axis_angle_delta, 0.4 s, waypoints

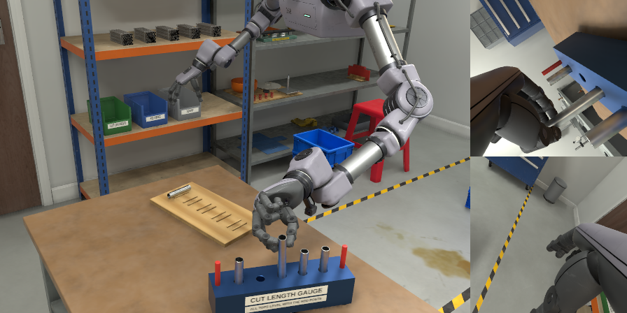R 323 -453 63, 0 0 -100, 100 0 0, 96, tips 15 -12 123, 26 105 124, 5 106 125, -16 106 122, -40 102 103. L 452 685 144, 23 96 -16, -96 25 11, 10, tips 15 -33 124, 21 -59 125, 5 -59 125, -12 -43 56, -28 -40 51. Base. Camera 789 1317 631, -33 -85 -41, -94 35 2

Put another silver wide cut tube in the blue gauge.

right position: 0.0 0.0 0.0
left position: -0.8 -0.8 -2.0; rotation: 0.71 -0.71 0.02 7.4; gripper: 0.0; thumb: 0.2 -1.9 -0.6; index: -0.1 0.9 -0.3; middle: 0.0 0.9 -0.4; ring: 0.0 0.0 0.0; little: 0.0 0.1 0.0
base: 0.0 0.0 0.0
